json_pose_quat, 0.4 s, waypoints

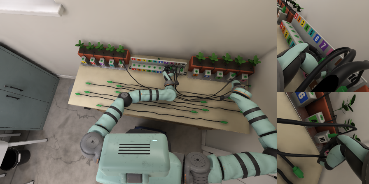R 543 -490 55, 3 -37 -93, 100 1 3, 0, tips 14 34 90, 16 41 91, 6 38 52. L 635 -96 70, 89 -43 -13, -43 -90 5, 2, tips 12 -29 89, 15 -49 91, 6 -38 53. Base. Camera 195 -36 940, 25 15 -96, 18 -98 -10
{"right": {"position": [0.543, -0.490, 0.055], "rotation": [0.144, 0.694, 0.695, -0.122], "gripper": 0.000, "thumb": [0.014, 0.034, 0.090], "index": [0.016, 0.041, 0.091], "middle": [0.006, 0.038, 0.052]}, "left": {"position": [0.635, -0.096, 0.070], "rotation": [0.164, 0.737, -0.149, 0.638], "gripper": 0.002, "thumb": [0.012, -0.029, 0.089], "index": [0.015, -0.049, 0.091], "middle": [0.006, -0.038, 0.053]}, "base": [0.000, 0.000, 0.000]}

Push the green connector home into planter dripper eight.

{"right": {"position": [0.541, -0.490, 0.056], "rotation": [0.145, 0.694, 0.694, -0.122], "thumb": [0.017, 0.046, 0.082], "index": [0.019, 0.028, 0.081], "middle": [0.006, 0.037, 0.053]}, "left": {"position": [0.635, -0.095, 0.084], "rotation": [0.163, 0.738, -0.149, 0.637], "gripper": 0.000, "thumb": [0.016, -0.038, 0.085], "index": [0.017, -0.039, 0.086]}}
